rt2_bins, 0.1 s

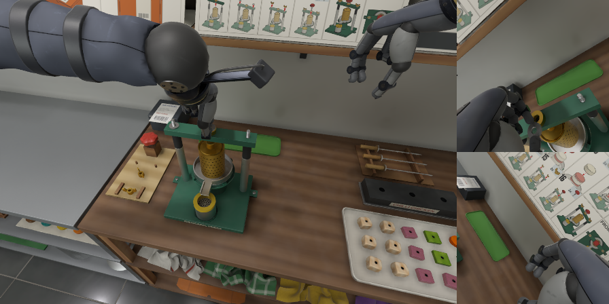R 500 -191 382, 0 0 -100, 94 34 0, 37, tips 15 21 125, 24 73 125, 6 72 125, -10 40 66, -21 39 60. L 476 90 269, 0 1 -100, -100 -8 0, 9, tips 17 -29 107, 18 -63 108, 6 -44 67, -10 -42 60, -21 -40 54. Base. Camera 129 9 573, 68 8 -73, 11 -99 0

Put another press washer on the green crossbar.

0 128 128 128 128 128 128 157 128 128 128 128 128 128 128 128 128 128 128 128 128 128 128 134 113 127 128 128 128 240 128 128 128 128 128 128 128 128 128 128 128 128 128 128 128 128 128 128
